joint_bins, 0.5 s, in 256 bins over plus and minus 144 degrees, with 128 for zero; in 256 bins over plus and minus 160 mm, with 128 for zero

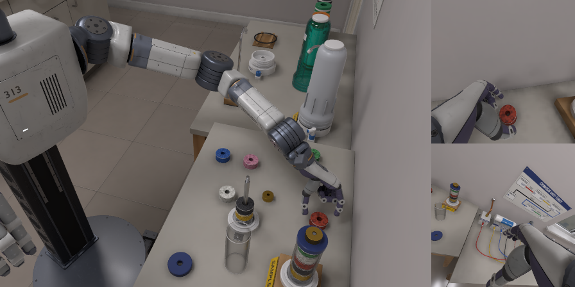R joints 120 60 -76 113 90 -98 52, 472 -257 416, 0 0 -100, 100 0 0, 96, tips 15 -12 123, 21 106 124, 4 106 125, -13 107 122, -28 104 102. L joints 64 41 -67 69 45 -52 75, 752 300 53, 22 -34 -91, -84 -55 0, 44, tips 15 -6 124, 15 -87 126, 6 -44 74, -10 -40 66, -21 -39 60. Torso joints 672. Base. Camera 843 -304 800, -42 60 -68, 81 58 1

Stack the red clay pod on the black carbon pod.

128 128 128 128 128 128 128 255 128 128 128 128 128 128 128 128 128 128 128 128 128 128 128 128 128 128 128 128 129 128 102 128 125 128 128 131 128 128 128 128 128 128 128 128 128 128 128 128 128 128
